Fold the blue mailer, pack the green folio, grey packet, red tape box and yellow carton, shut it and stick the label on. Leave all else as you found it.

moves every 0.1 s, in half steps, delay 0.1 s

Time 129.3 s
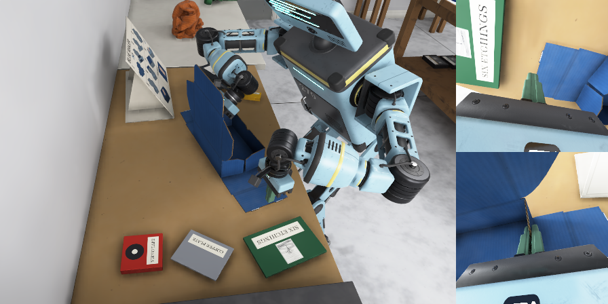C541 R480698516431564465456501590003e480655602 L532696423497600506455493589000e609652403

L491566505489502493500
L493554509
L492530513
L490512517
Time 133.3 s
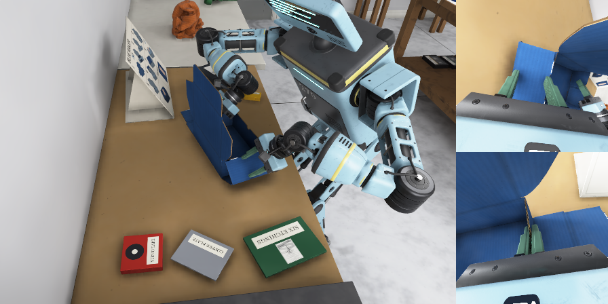C541 R480698517431564466456500590003e480655602 L516691455439576524463446576051e616661403

L463488569484494504500
L456494582475496493500
L469500560464498488505
L489506522458498487500
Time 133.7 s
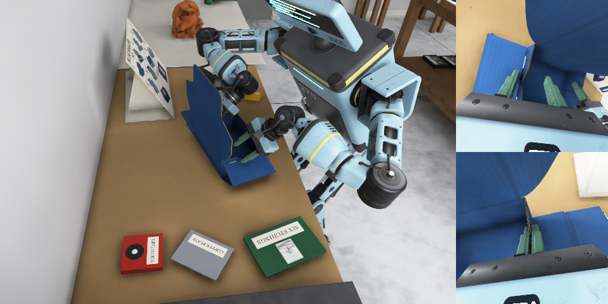C541 R480698517431564466456500590003e480655602 L509689469437577510460457581053e600661407

L498512498464498488494
L499518496473498491487
L501526494479498491500
L503534490478500489483e475494513
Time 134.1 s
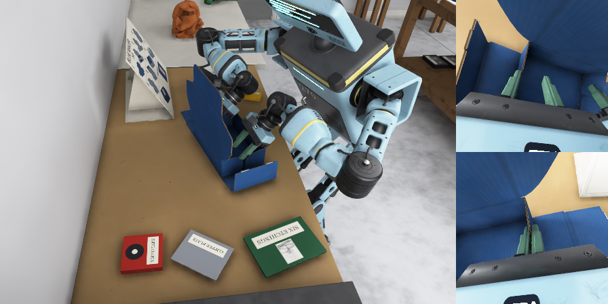C541 R480698517431564466456500590003e480655602 L509690470442581489457481588044e585658412

L506546483478500483500e477492511
L507556479479500477478e477500513
L509566475482500472500
L507576479488500473500
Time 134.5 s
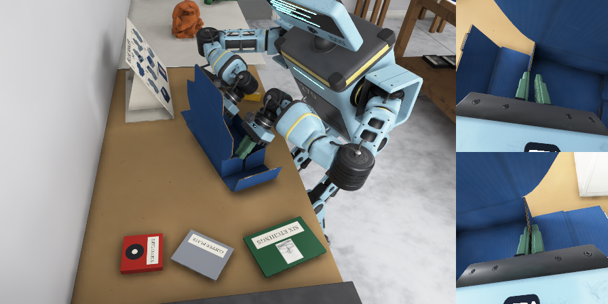C541 R480698517432565466456500590003e480655602 L511692467450582473456502590007e580654415

R496504497500500500500 L496504497500500500500
L496504497504500501500
hold
hold
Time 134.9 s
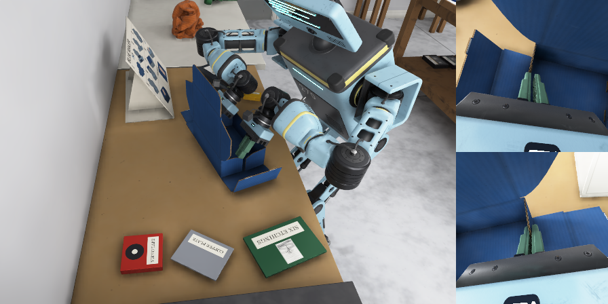C541 R480698517432565467456500590003e480655602 L510691466451582471456505590006e578653416

hold
hold
L500504498502500498503
R498514498 L500484498
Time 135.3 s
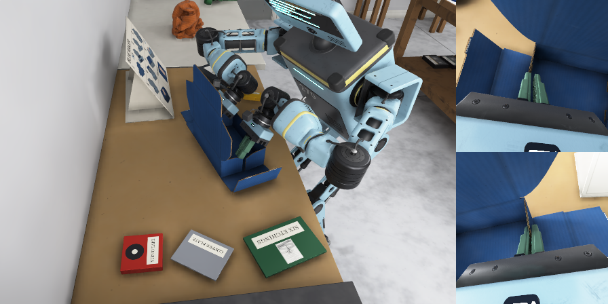C541 R480698517432565466456501590003e480655602 L510691466451582471456505590006e578653416

R498520498 L501458494502502498491
R498522500 L516444466510502497500e541470475
L531448429521504491500e587474453
L546470405536506485500e620494446
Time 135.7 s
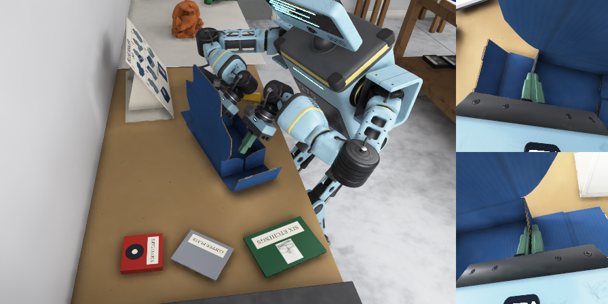C541 R480698517432564465456501590003e480655602 L512683461453585476457502590000e581649414

R498522498 L555490396546508480500e637510450
L559502392550508479500e631514465
L554512400548508480500
L529552440540506483500
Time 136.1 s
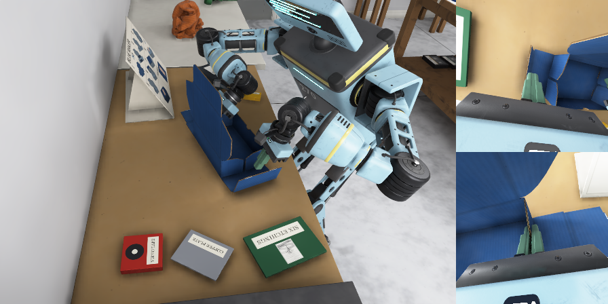C541 R480698517432564466456501590003e480655602 L524680439466594508460478589000e608650403

L502596486528504486500
L484622516515502492500
L476618531
L476578535e477528507
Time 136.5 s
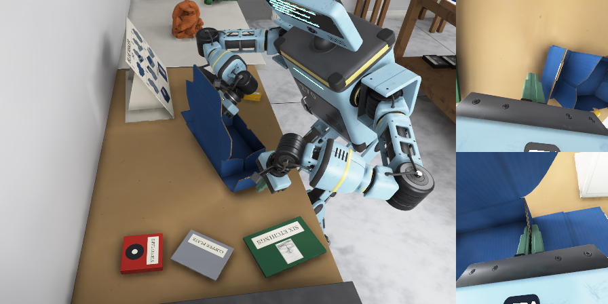C541 R480698517432564466456501590003e480655602 L524700437474593526460465585000e614658403

L481534537e474510505
L483506528
L487500524
L488488518501500504500
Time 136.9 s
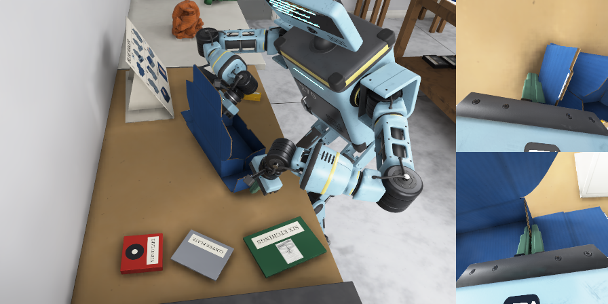C541 R480698517432564466456501590003e480655602 L521707443474593525460466585000e609662404

L490472517503498506500
L487462522505498509500
L485462526504498516514
L484462530505496520500
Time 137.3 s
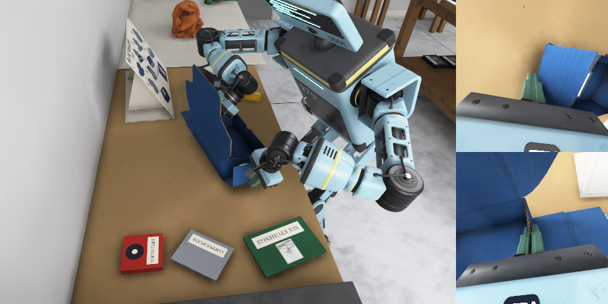C541 R479698516431564466456501590003e480655602 L520701445469591526460463584000e609661404

L484464532507494521536
L487474528507492523500
L491480521505490526540
L490488517505488526540
